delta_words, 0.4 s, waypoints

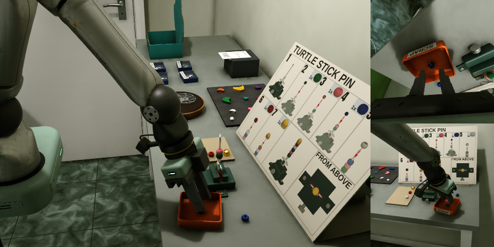R 34 516 571, 36 92 -15, 38 0 93, 28. Camera 1436, 0 50 86, 100 0 0

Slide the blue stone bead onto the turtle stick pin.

R right 38 up 25 near 7 tipaway 0
